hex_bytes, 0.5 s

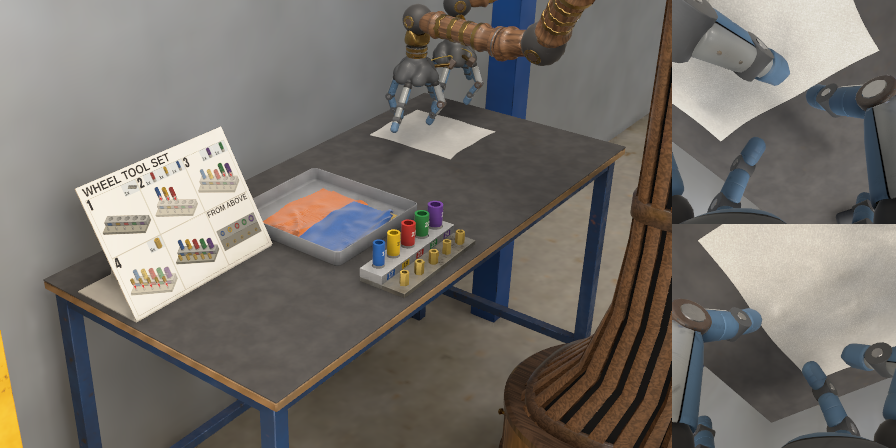R 344 1078 2817, 0 100 0, -90 0 45, 68, tips 0 -44 179, 146 0 157, 0 44 179, -146 0 158. L 221 1077 2659, 1 100 -1, 90 -1 -44, 68, tips 0 44 179, 146 0 157, 0 -44 179, -146 0 157. Base. Camera 1166, 0 47 88, 100 0 0

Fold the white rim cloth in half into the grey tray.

7BA818838800800800A788008008008008008008008008008008008008597E3843800800800A71800800800800800800800800800800800800800800800
